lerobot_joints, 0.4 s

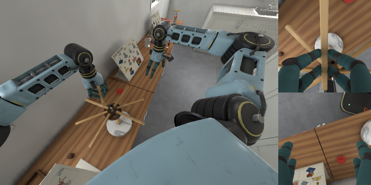R joints 117 76 -116 104 -84 89 101, 443 -392 338, -1 0 -100, -26 97 1, 112, tips 18 -66 131, 19 67 131, -19 66 131, -19 -66 131. L joints 87 8 -84 79 -93 96 -28, 470 -32 330, -1 1 -100, -16 -99 -1, 6, tips 19 11 130, 19 -12 130, -19 -11 131, -19 11 131. Torso joints 819. Base. Camera 115 -44 739, 48 -33 -81, -56 -83 0
{"right_j1.pos": 116.6, "right_j2.pos": 76.4, "right_j3.pos": -116.1, "right_j4.pos": 103.6, "right_j5.pos": -83.9, "right_j6.pos": 88.8, "right_j7.pos": 100.7, "right_grip.pos": 100, "right_thumb_x.pos": 18.3, "right_thumb_y.pos": -66.3, "right_thumb_z.pos": 131.3, "right_index_x.pos": 18.6, "right_index_y.pos": 66.6, "right_index_z.pos": 131.5, "right_middle_x.pos": -18.6, "right_middle_y.pos": 65.8, "right_middle_z.pos": 131.5, "right_ring_x.pos": -18.6, "right_ring_y.pos": -65.8, "right_ring_z.pos": 131.1, "left_j1.pos": 87.2, "left_j2.pos": 7.7, "left_j3.pos": -83.9, "left_j4.pos": 79.2, "left_j5.pos": -93.5, "left_j6.pos": 96.0, "left_j7.pos": -27.9, "left_grip.pos": 6, "left_thumb_x.pos": 18.6, "left_thumb_y.pos": 10.9, "left_thumb_z.pos": 130.2, "left_index_x.pos": 18.6, "left_index_y.pos": -11.7, "left_index_z.pos": 130.5, "left_middle_x.pos": -18.6, "left_middle_y.pos": -11.1, "left_middle_z.pos": 130.9, "left_ring_x.pos": -18.6, "left_ring_y.pos": 11.4, "left_ring_z.pos": 130.6, "t1.pos": 818.9, "forward.pos": 0.0, "left.pos": 0.0, "turn_left.pos": 0.0}

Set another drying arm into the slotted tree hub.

{"right_j1.pos": 116.7, "right_j2.pos": 76.4, "right_j3.pos": -116.1, "right_j4.pos": 103.7, "right_j5.pos": -83.9, "right_j6.pos": 88.8, "right_j7.pos": 100.8, "right_grip.pos": 100, "right_thumb_x.pos": 18.2, "right_thumb_y.pos": -66.2, "right_thumb_z.pos": 130.9, "right_index_x.pos": 18.6, "right_index_y.pos": 66.5, "right_index_z.pos": 131.5, "right_middle_x.pos": -18.6, "right_middle_y.pos": 65.9, "right_middle_z.pos": 131.0, "right_ring_x.pos": -18.6, "right_ring_y.pos": -65.9, "right_ring_z.pos": 131.0, "left_j1.pos": 84.1, "left_j2.pos": 1.5, "left_j3.pos": -86.9, "left_j4.pos": 71.7, "left_j5.pos": -96.7, "left_j6.pos": 90.8, "left_j7.pos": -30.7, "left_grip.pos": 0, "left_thumb_x.pos": 18.6, "left_thumb_y.pos": 0.0, "left_thumb_z.pos": 125.3, "left_index_x.pos": 18.6, "left_index_y.pos": 6.3, "left_index_z.pos": 122.4, "left_middle_x.pos": -18.6, "left_middle_y.pos": 7.6, "left_middle_z.pos": 121.7, "left_ring_x.pos": -18.6, "left_ring_y.pos": -7.4, "left_ring_z.pos": 121.6, "t1.pos": 819.0, "forward.pos": 0.0, "left.pos": 0.1, "turn_left.pos": 0.0}
